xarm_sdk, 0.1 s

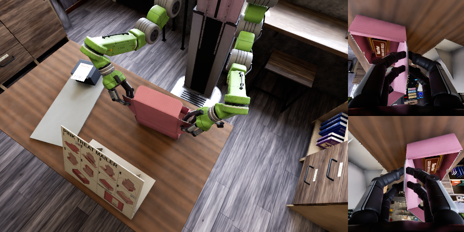R 617 -143 165, 19 56 -81, -97 22 -8, 0, tips 18 -7 146, 18 6 146, -18 7 146, -18 -6 146. L 601 148 165, 26 -53 -80, 94 33 8, 0, tips 18 8 146, 18 -6 145, -18 -7 146, -18 7 146. Base. Camera 913 230 880, -42 -19 -89, -47 88 3
right.set_servo_cartesian([616.6, -143.0, 164.7, -174.5, 36.0, -99.6])
right.set_gripper_position(0)
right.move_thumb(18.4, -7.4, 146.2)
right.move_index(18.4, 6.1, 146.0)
right.move_middle(-18.4, 7.3, 146.0)
right.move_ring(-18.4, -6.1, 146.3)
left.set_servo_cartesian([600.6, 147.6, 164.6, 174.4, 36.1, 106.3])
left.set_gripper_position(0)
left.move_thumb(18.5, 7.5, 145.7)
left.move_index(18.4, -6.1, 145.5)
left.move_middle(-18.4, -6.5, 146.3)
left.move_ring(-18.4, 7.0, 146.0)
base.move(0.0, 0.0, 0.0)

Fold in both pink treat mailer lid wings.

right.set_servo_cartesian([600.1, -138.8, 162.4, -171.0, 38.9, -112.8])
right.move_thumb(18.4, 5.0, 140.2)
right.move_index(18.4, -12.5, 136.5)
right.move_middle(-18.4, -12.3, 135.8)
right.move_ring(-18.4, 12.8, 136.4)
left.set_servo_cartesian([584.4, 141.8, 162.3, 171.2, 38.9, 119.2])
left.move_thumb(18.5, -4.4, 139.8)
left.move_index(18.4, 10.4, 136.9)
left.move_middle(-18.4, 13.7, 135.9)
left.move_ring(-18.4, -11.2, 136.8)
base.move(-0.1, -0.2, 0.0)
